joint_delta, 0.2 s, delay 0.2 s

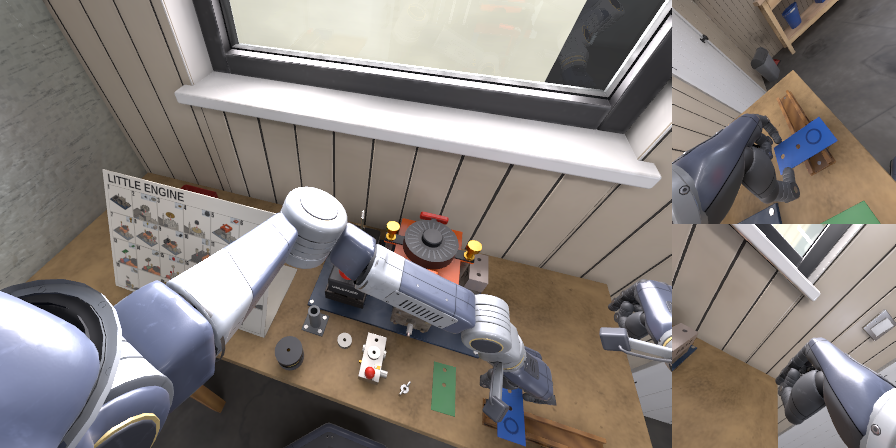R joints 98 68 -106 116 18 -37 52, 483 -365 188, 41 -6 -91, 91 -10 41, 0, tips 21 44 80, 17 48 125, 6 44 74, -10 40 66, -22 38 60. L joints -15 69 -105 67 77 -31 -2, 335 -245 38, 0 0 -100, -1 100 0, 25, tips 17 -20 107, 16 -75 108, 6 -45 63, -11 -43 56, -22 -41 51. Torso joints 619. Base. Camera 106 22 688, 61 21 -76, 32 -95 0

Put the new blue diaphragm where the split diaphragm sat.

Rt500500500i499501500m500500501r500500500l500500500 L624571510631541446479485t500489496i502512496m500501501r500501500l501500501 B500500500
